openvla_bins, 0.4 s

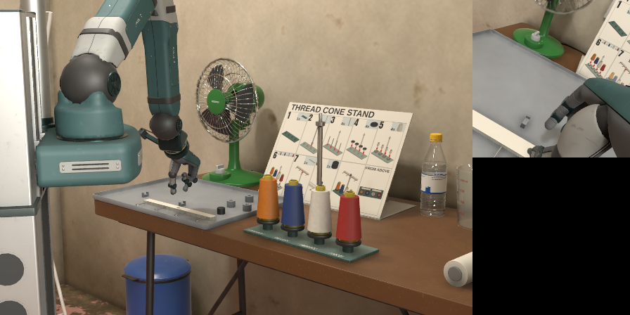R -150 83 1845, -23 89 39, 69 -14 71, 15, tips 15 25 124, 15 67 125, 6 43 73. Base. Camera 1233, 0 -98 -19

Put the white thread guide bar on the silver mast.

127 130 129 129 128 128 52 128 128 127 128 128 128 128 128 128 128 128 128
